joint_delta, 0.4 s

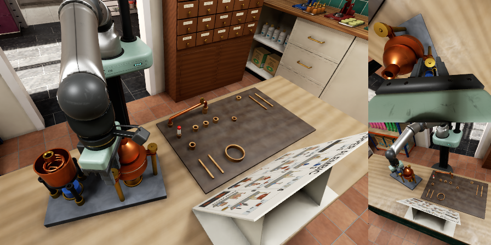R joints 16 66 7 36 -7 79 -69, 741 -176 159, 0 0 -100, 84 -55 0, 34. Torso joints 583. Base. Camera 1053 -181 588, -61 39 -69, 51 86 4

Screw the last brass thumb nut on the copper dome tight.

R520506566495439507056500 B500500500
